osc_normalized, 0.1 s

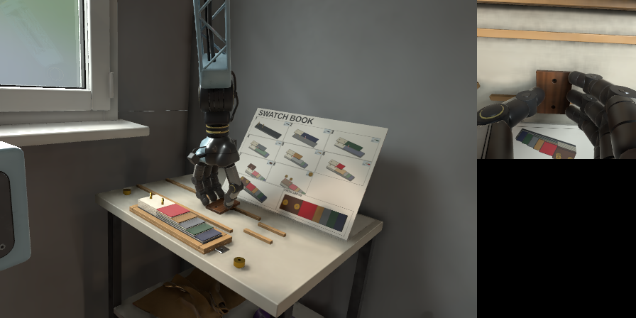R 786 140 835, 13 -4 -99, 17 99 -1, 33, tips 0 -30 176, 30 26 179, 0 26 178, -30 27 177. Camera 70 -338 1158, 83 50 -24, 53 -84 9

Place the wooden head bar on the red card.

[-0.001, 0.003, 0.025, 0.000, 0.000, 0.000, 0.77, 0.000, 0.000, 0.000, 0.000, 0.000, 0.000, 0.000, 0.000, 0.000, 0.000, 0.000, 0.000]
